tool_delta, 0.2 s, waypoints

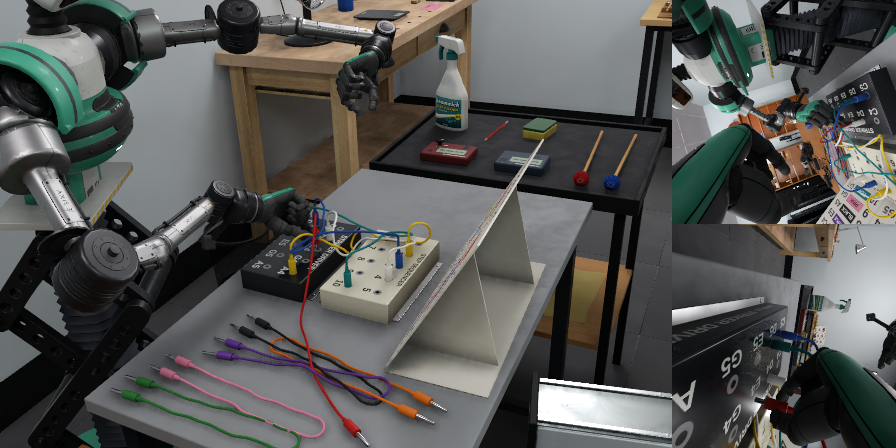R -93 669 1256, 81 57 -12, 15 0 99, 2, tips 14 35 124, 16 59 126, 7 46 63, -10 43 56, -22 42 50. L 26 476 1451, 24 43 -87, 96 1 27, 8, tips 15 -30 124, 15 -63 125, 6 -43 74, -10 -40 66, -22 -39 59. Base. Camera 1550, -3 46 89, 100 7 0

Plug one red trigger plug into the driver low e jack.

R499500500500500500501t500498500i500501500m500500500r500500500l501500500 L500500500500500500501t500500500i500500501m500500500r500500499l501499499 B500500500
